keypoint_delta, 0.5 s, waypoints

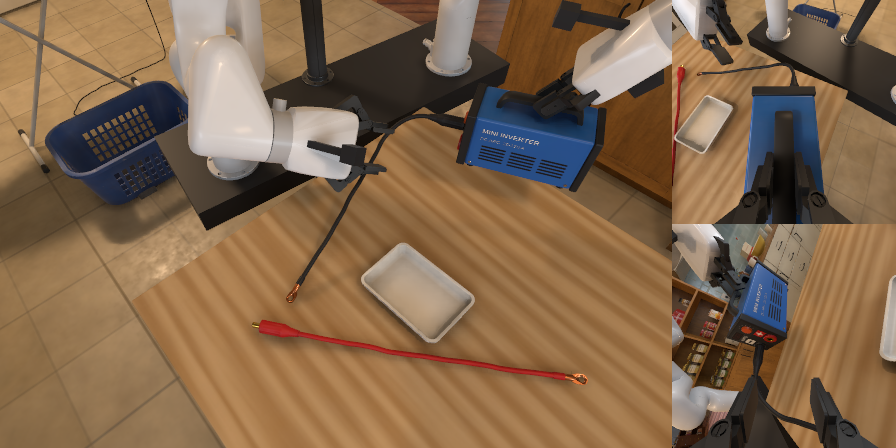R 38 502 517, 89 40 22, -21 78 -59, 53. L 303 433 540, -55 81 22, 39 1 92, 20. Camera 1492, -4 80 59, 100 5 0

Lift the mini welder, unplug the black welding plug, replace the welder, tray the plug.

R576543553498443508511468553 L501498500491498482506498518
